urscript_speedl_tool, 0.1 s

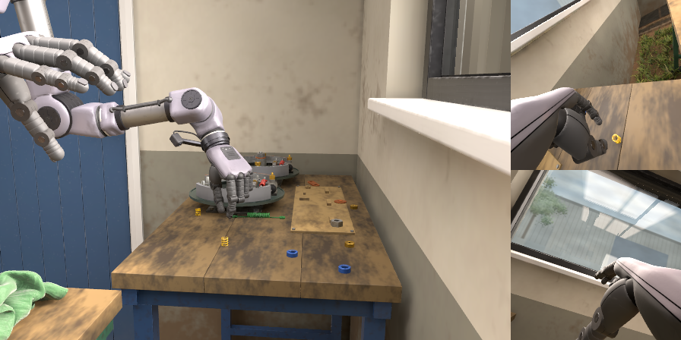R -182 36 496, 72 67 19, 69 -68 -24, 96, tips 15 -12 123, 26 105 124, 5 106 125, -16 106 122, -40 102 103. L -61 272 973, 0 100 1, -63 0 78, 13, tips 15 -27 124, 22 -66 125, 5 -44 74, -11 -40 66, -27 -37 60. Base. Camera 346, 0 19 98, 100 0 0

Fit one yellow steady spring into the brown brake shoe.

speedl(in_tool([0.000, 0.000, 0.000, 0.00, 0.00, 0.00]), a=5) # right
rq_move(0) # right
set_thumb([0.000, 0.000, 0.000]) # right
set_index([0.000, 0.000, 0.000]) # right
set_middle([0.000, 0.000, 0.000]) # right
set_ring([0.000, 0.000, 0.000]) # right
set_little([0.000, 0.000, 0.000]) # right
speedl(in_tool([0.021, -0.010, 0.189, 0.00, 0.00, 0.09]), a=5) # left
rq_move(220) # left
set_thumb([0.000, 0.000, 0.000]) # left
set_index([0.000, 0.000, 0.000]) # left
set_middle([0.000, 0.000, 0.000]) # left
set_ring([0.000, 0.000, 0.000]) # left
set_little([0.000, 0.000, 0.000]) # left
set_base([0.000, 0.000, 0.00])
